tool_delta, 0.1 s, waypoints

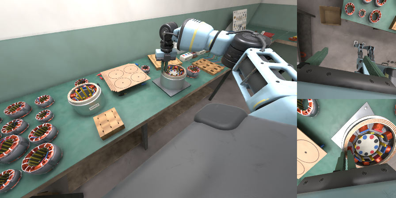R 96 344 557, 0 100 0, 100 1 10, 7. L -438 30 -212, 0 100 0, 81 0 59, 110. Base. Head -36 48. Camera 464, 0 74 67, 100 0 0

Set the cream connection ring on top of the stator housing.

R500500500500500500512 L500500500500500500500 B500500500 E502498
